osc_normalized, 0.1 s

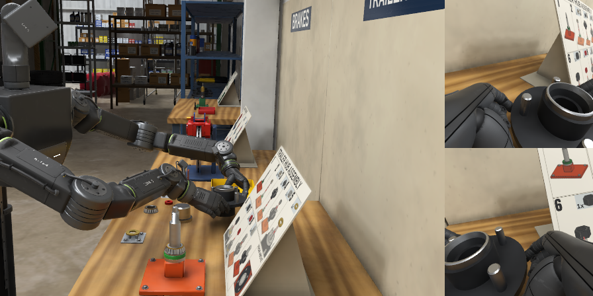R 543 227 896, 15 73 -67, 98 -20 0, 28, tips 6 11 104, 11 67 105, 5 37 58, -8 34 52, -18 33 47. L 563 332 896, -15 -73 -67, -98 19 0, 37, tips 5 -5 104, 10 -73 105, 5 -37 61, -8 -34 54, -18 -33 49. Base. Camera 872 -1096 1368, -23 95 -21, 97 24 2

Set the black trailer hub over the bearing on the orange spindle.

[-0.003, -0.061, 0.065, 0.000, 0.000, 0.000, 0.76, -0.002, -0.029, 0.002, -0.001, 0.027, 0.002, 0.000, 0.000, -0.010, 0.000, 0.000, -0.009, -0.001, 0.000, -0.007, -0.006, -0.062, 0.066, 0.000, 0.000, 0.000, 0.53, -0.003, -0.037, -0.004, 0.001, 0.034, -0.004, 0.000, 0.000, -0.006, 0.000, 0.001, -0.011, 0.000, 0.000, 0.000, 0.000, 0.000, 0.000]
